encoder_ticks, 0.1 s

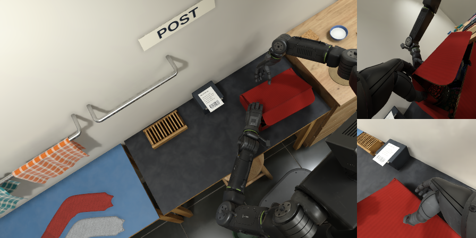R joints 52 39 -62 59 94 -67 21, 550 -218 116, -53 55 -65, 82 11 -57, 63, tips 13 2 104, 17 77 106, 3 77 105, -10 78 102, -23 78 91. L joints 29 27 -68 98 12 -11 25, 459 -86 130, 34 -53 -78, -41 66 -63, 43, tips 13 -12 105, 18 -67 105, 3 -67 105, -10 -68 102, -23 -69 92. Torso joints 821. Base. Camera 138 340 1502, 38 -10 -92, -67 -72 -19
2644,2495,1343,2722,3123,1283,2289,63,13,2,104,17,77,106,3,77,105,-10,78,102,-23,78,91,2376,2353,1273,3160,2187,1928,2327,43,13,-12,105,18,-67,105,3,-67,105,-10,-68,102,-23,-69,92,821,0,0,2048

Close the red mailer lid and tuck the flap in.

2632,2476,1343,2693,3117,1299,2274,63,13,1,104,17,77,106,3,77,105,-10,78,102,-23,78,91,2375,2352,1273,3159,2186,1929,2327,28,14,-14,105,17,-64,105,3,-67,105,-10,-67,102,-23,-70,92,821,0,0,2048
